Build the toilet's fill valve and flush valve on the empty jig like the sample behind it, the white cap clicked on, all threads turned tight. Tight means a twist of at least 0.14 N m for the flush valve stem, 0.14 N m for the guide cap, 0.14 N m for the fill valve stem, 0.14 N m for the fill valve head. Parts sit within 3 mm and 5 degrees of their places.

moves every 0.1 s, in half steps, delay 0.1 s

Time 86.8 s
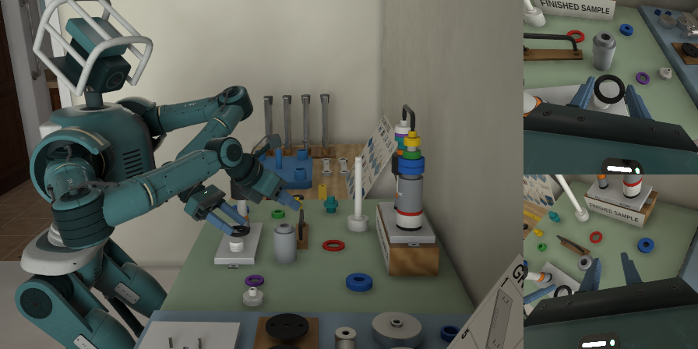C517 R512601530561567542557500418036e424577456 L480627558577554465458500409055e479561630

hold
hold
hold
L497502508
L495504514
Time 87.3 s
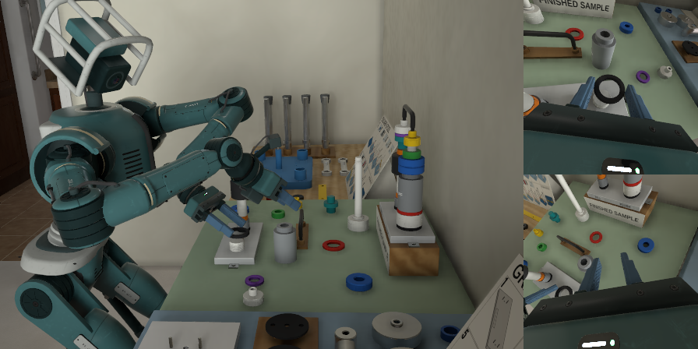C517 R512601530561567542557500418036e424577456 L480628558576554464457500410055e479562630

L495510516
L495516512
L498518506
L498516502
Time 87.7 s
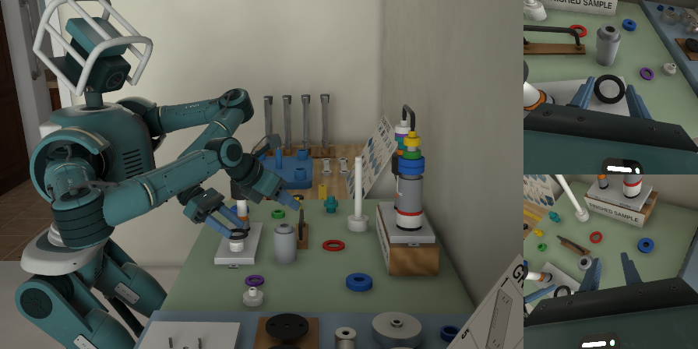C517 R512601530561567542557500418036e424577456 L479631561576554464457500410055e480564631

L500514500
L500512500
L500512500
L498514500
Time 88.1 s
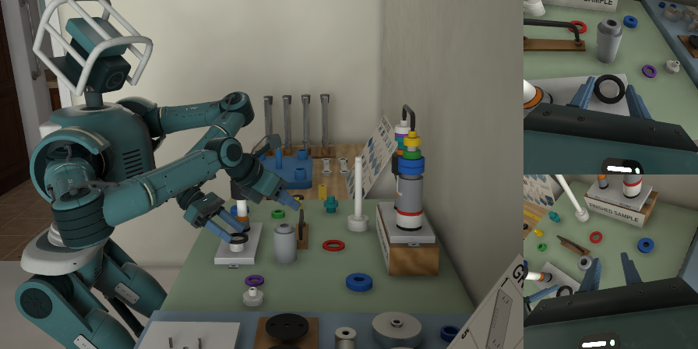C517 R512601530561567542557500418036e424577456 L479634561576554464457500410055e480566630

L500518500e499506490
L500520500
L500520500
L500520500
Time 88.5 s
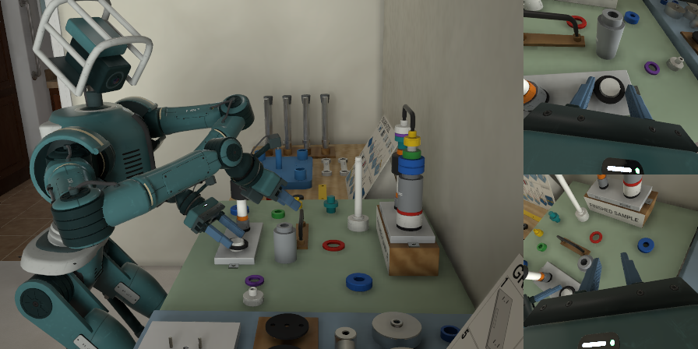C517 R512601530561567542557500418036e424577456 L478637561576554464457500410056e480568629

L500512500
L500504500500500500518
hold
hold
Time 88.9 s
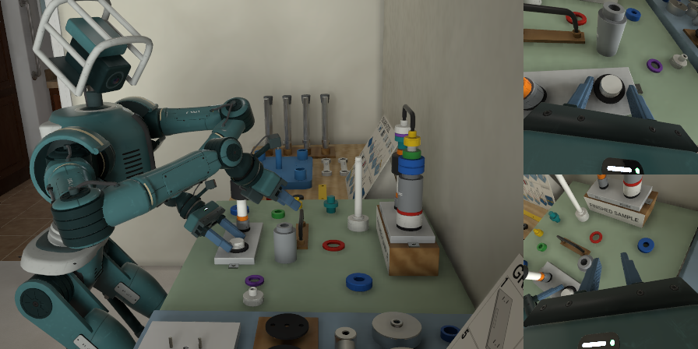C517 R512601530561567542557500418036e424577456 L479639561576554464458500409064e480570628

hold
hold
hold
L494486504
L488472505
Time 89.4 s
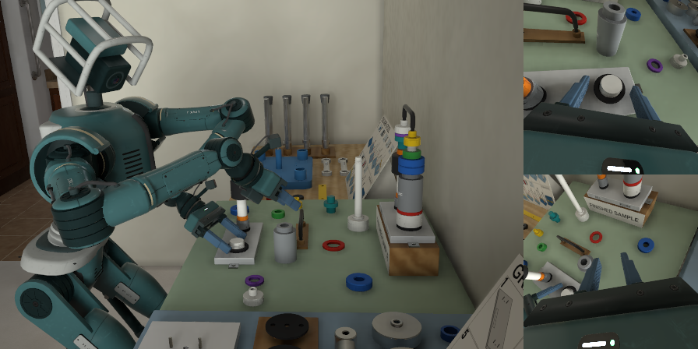C517 R512601530561567542557500418036e424577456 L478639561576554464458500409074e480570628

L487470507502490504500
L497476508503478510500
L518470505503458518500
L540458505502442526500e500494500
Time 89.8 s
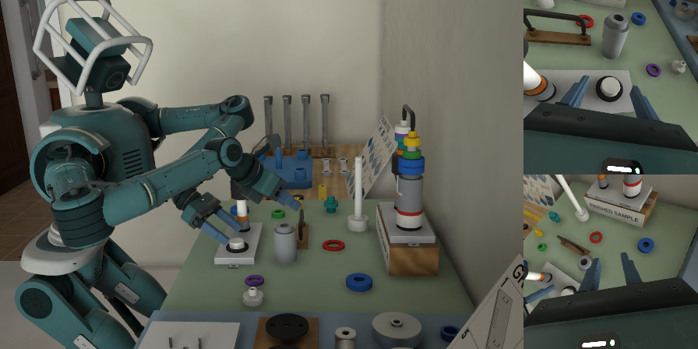C517 R512601530561567542557500418036e424577456 L477633563576559473468499405074e480568628

L566450505501432534500e500488506
L586446506499428536500
L597450515495426534500e498476506
R502498502 L601454524490428531466e496470504
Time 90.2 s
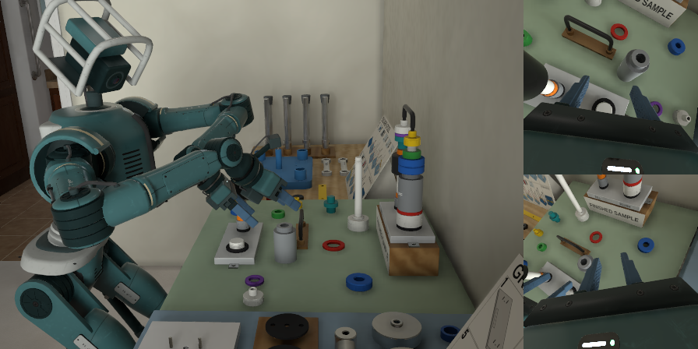C517 R512601530561567542557500418036e424577456 L492623564564576510519498402074e480566629

R509498513 L601460538486428529500
R520494528 L600468556484428529500
R538488553 L593478573480428527500
R552484576e581488546 L584486585478428520500
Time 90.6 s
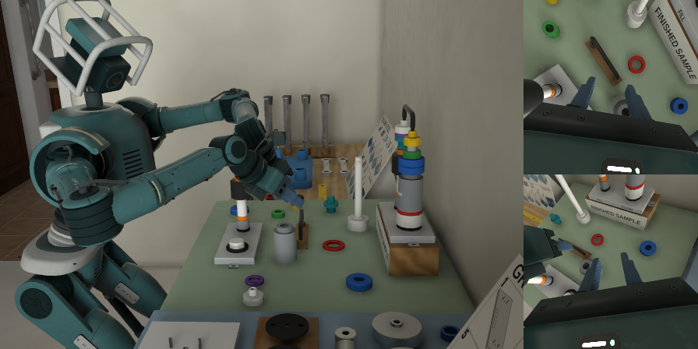C517 R514600533561567542557500418036e428576457 L511615571537589527562498421054e480563631

R561482591 L575496596479430516500
R565484595 L566504603477432514500
R567484597 L558512607477434508500
R567482597e580482588 L554516606478434504500
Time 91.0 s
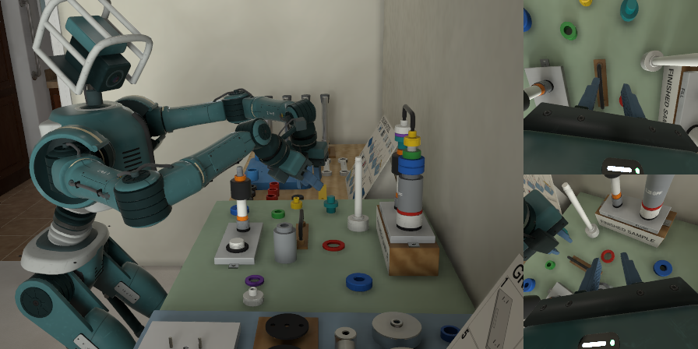C517 R526597551561567542557500418036e446574470 L527614591510597524593500463040e481566641

R567482597500500500500e571480594 L550522606480436502500
R567482597e563484599 L550530606480436501500
R567484597e554484604 L549540602482440497500
R567484595 L543544591484446495500
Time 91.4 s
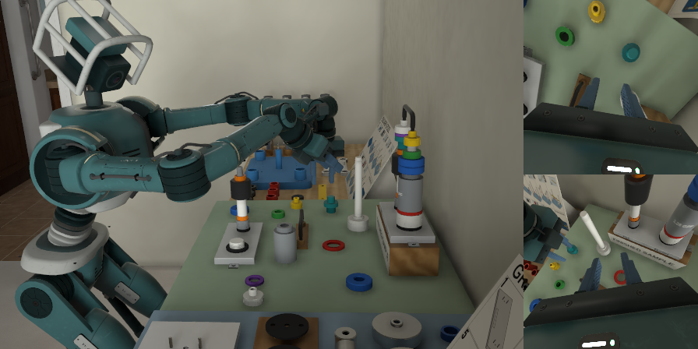C517 R542593574560567542557500418036e462571490 L540619616498600508599500517040e480571655

R565482591500500498500 L531536567488460495500
R558482583 L519526542494476498500
R544486561 L511512519498490498500
R527492538
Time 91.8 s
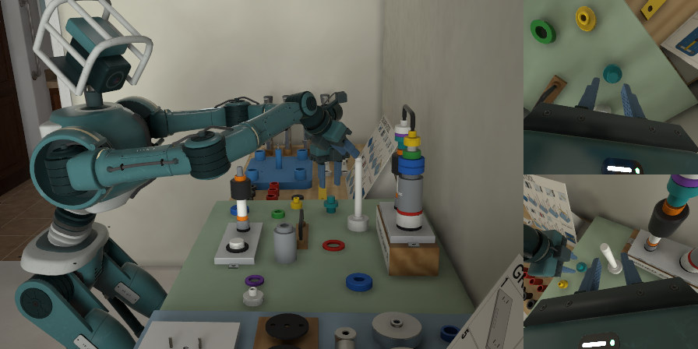C517 R555590593560568542557500418036e470568514 L546626629500600500591500541040e479576663

R515496517 L500500500500500500500
hold
R502498498500500498500
hold
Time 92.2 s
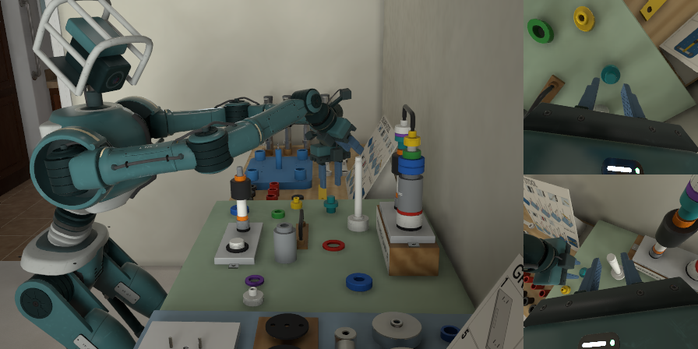C517 R557589597561567543557500418036e471567522 L546626629500600500591500542040e478576663

hold
hold
R509510509500500500494
R519524515
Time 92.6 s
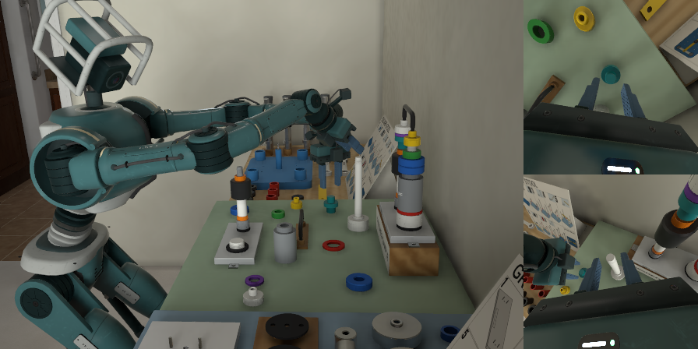C517 R558589597561567543557500418036e471567522 L546626629500600500591500542040e478576663

R519544517 L500500500
R513558511
R508554505
R502542500
